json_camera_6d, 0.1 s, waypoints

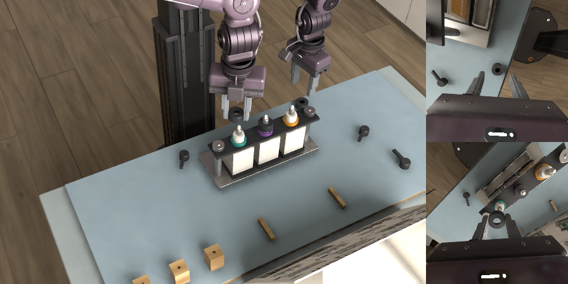R 50 -63 1225, 0 67 74, 99 10 -9, 34. L 232 -148 1455, 0 67 74, -60 -59 54, 51. Base. Camera 1933, -1 -67 -74
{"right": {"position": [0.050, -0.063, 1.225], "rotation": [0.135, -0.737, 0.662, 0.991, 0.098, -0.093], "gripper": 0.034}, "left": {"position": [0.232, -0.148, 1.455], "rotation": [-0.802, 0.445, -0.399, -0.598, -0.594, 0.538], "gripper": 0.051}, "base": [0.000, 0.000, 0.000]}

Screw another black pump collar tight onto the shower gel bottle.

{"right": {"position": [0.060, -0.059, 1.232], "rotation": [0.068, -0.743, 0.666, 0.998, 0.045, -0.052], "gripper": 0.022}, "left": {"position": [0.238, -0.142, 1.476], "rotation": [-0.745, 0.498, -0.444, -0.667, -0.550, 0.503], "gripper": 0.051}, "base": [0.000, 0.000, 0.000]}
